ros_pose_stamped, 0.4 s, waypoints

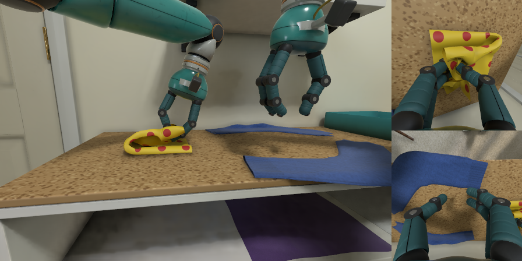R 455 -221 881, 0 0 -100, -2 100 0, 36, tips 0 -27 146, 12 26 146, -12 26 147. L 588 -19 813, 0 35 -94, 0 94 35, 0, tips 0 7 147, 12 -5 148, -12 -5 148. Base. Camera 180 -14 897, 97 -14 -19, -15 -99 0
right_pose: {position: {x: 0.4550, y: -0.2214, z: 0.8808}, orientation: {x: -0.011, y: 1.000, z: 0.002, w: 0.001}}
right_gripper: {position: 0.0363}
right_thumb: {thumb_x: 0.0000, thumb_y: -0.0272, thumb_z: 0.1457}
right_index: {index_x: 0.0115, index_y: 0.0260, index_z: 0.1464}
right_middle: {middle_x: -0.0115, middle_y: 0.0262, middle_z: 0.1468}
left_pose: {position: {x: 0.5877, y: -0.0191, z: 0.8128}, orientation: {x: 0.003, y: -0.984, z: -0.176, w: 0.002}}
left_gripper: {position: 0.0000}
left_thumb: {thumb_x: 0.0000, thumb_y: 0.0066, thumb_z: 0.1465}
left_index: {index_x: 0.0115, index_y: -0.0049, index_z: 0.1479}
left_middle: {middle_x: -0.0115, middle_y: -0.0051, middle_z: 0.1477}
base: {forward: 0.0000, left: 0.0000, turn_left: 0.000}

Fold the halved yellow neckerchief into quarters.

right_gripper: {position: 0.0364}
right_thumb: {thumb_x: 0.0000, thumb_y: -0.0275, thumb_z: 0.1457}
right_index: {index_x: 0.0115, index_y: 0.0258, index_z: 0.1465}
right_middle: {middle_x: -0.0115, middle_y: 0.0266, middle_z: 0.1467}
left_thumb: {thumb_x: 0.0000, thumb_y: -0.0051, thumb_z: 0.1415}
left_index: {index_x: 0.0115, index_y: 0.0049, index_z: 0.1438}
left_middle: {middle_x: -0.0115, middle_y: 0.0055, middle_z: 0.1429}
base: {forward: -0.0001, left: 0.0000, turn_left: 0.000}
